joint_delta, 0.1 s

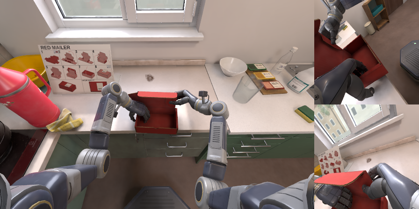R joints -18 16 32 87 52 -68 5, 545 -73 933, 5 88 -47, 100 -6 0, 7, tips 15 39 123, 21 60 124, 4 61 124, -13 60 122, -27 61 109. L joints 3 34 -6 62 39 -97 -86, 499 99 818, -3 3 -100, 6 100 3, 45, tips 15 -17 124, 21 -77 126, 4 -77 125, -13 -77 121, -27 -79 109. Torso joints 613. Base. Head 0 52. Camera 104 0 1467, 62 0 -79, 0 -100 0

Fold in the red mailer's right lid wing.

R502497501504502496501499t500501499i500499500m500501500r500499500l500501500 L496500493479484513501508t500500500i500500500m499483504r500500500l500500500 T499 B500500500
